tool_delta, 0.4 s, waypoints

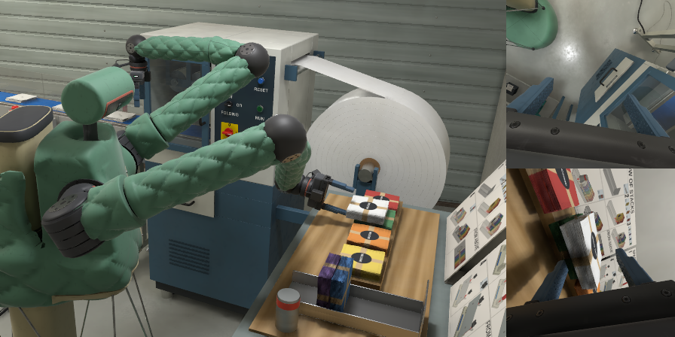R 335 734 1533, 92 15 -35, 14 -99 -6, 75. L -426 555 2012, 0 100 0, -3 0 100, 110. Base. Camera 837, 2 38 92, 100 -4 0

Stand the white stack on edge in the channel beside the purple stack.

R498502524498500500460 L501499499500500500500 B500500500
